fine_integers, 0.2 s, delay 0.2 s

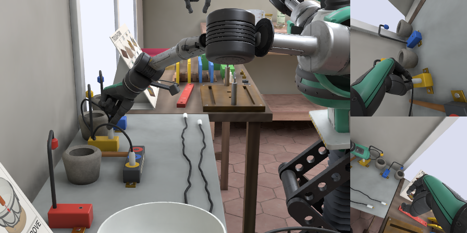R 412 -268 1217, 0 0 -100, 100 0 0, 15, tips 15 26 125, 15 69 126, 7 43 74, -10 40 66, -21 39 60. L 633 32 927, 43 22 -88, -47 88 -2, 0, tips 13 -39 124, 17 -57 127, 7 -44 69, -10 -41 62, -22 -40 56. Base. Camera 321 1241 1343, 10 -95 -30, -99 -11 -1
41232,-26796,121733,22153,22251,-26,1524,1509,2560,12455,1496,6856,12590,662,4312,7446,-975,4033,6608,-2135,3919,5968,63298,3189,92704,-6498,25658,1456,0,1254,-3940,12376,1650,-5655,12666,660,-4354,6937,-1002,-4115,6184,-2153,-3965,5579,0,0,0

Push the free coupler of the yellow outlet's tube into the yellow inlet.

41412,-26747,121711,22155,22257,-48,1509,1507,2569,12456,1479,6840,12589,654,4315,7376,-979,4054,6550,-2150,3885,5989,63339,3131,93028,-6501,25764,1608,0,1581,-4681,12177,1763,-4490,12254,659,-4352,6859,-1003,-4106,6054,-2149,-4065,5488,3,6,0
